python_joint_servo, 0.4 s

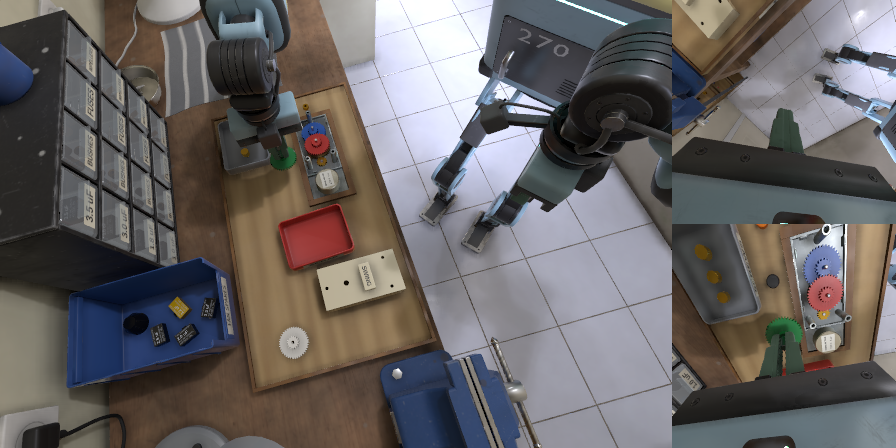R joints 127 54 -101 92 -83 88 -15, 537 -339 985, 0 0 -100, -80 60 0, 6. L joints 130 23 -84 105 106 -98 -3, 426 55 1085, 0 1 -100, -100 -4 0, 0. Torso joints 423. Base. Camera 720 6 1532, -22 -28 -93, -61 79 -9
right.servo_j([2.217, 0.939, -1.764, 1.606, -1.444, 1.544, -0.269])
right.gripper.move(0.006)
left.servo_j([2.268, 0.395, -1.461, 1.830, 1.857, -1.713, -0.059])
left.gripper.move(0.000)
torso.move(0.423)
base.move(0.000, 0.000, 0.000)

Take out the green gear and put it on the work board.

right.servo_j([2.122, 0.863, -1.786, 1.481, -1.485, 1.449, -0.317])
right.gripper.move(0.004)
left.servo_j([2.264, 0.396, -1.462, 1.832, 1.856, -1.710, -0.059])
torso.move(0.425)
